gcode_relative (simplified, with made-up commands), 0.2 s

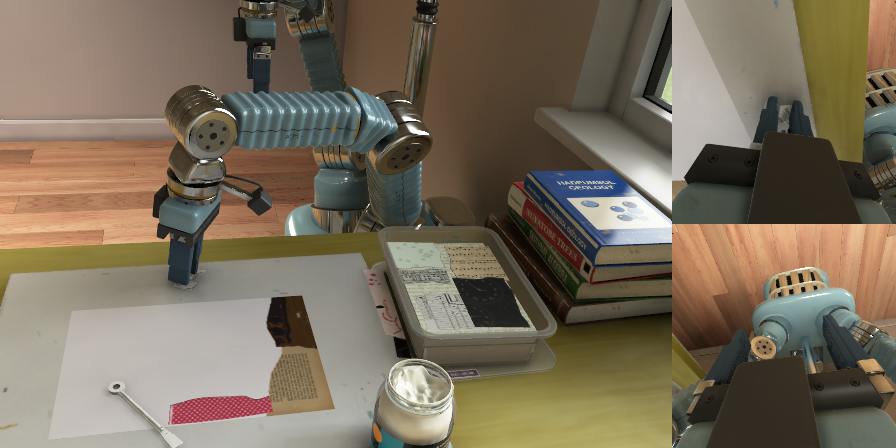R 307 57 881, 0 0 -100, 0 -100 0, 94. L 458 486 760, 13 -5 -99, -42 -91 0, 18. Camera 459 1265 1295, -23 -83 -51, -97 22 8

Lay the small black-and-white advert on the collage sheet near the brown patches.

T2 G91 G1 X0.1 Y0.2 Z0.7 A0.0 B0.0 C0.0 S15.5
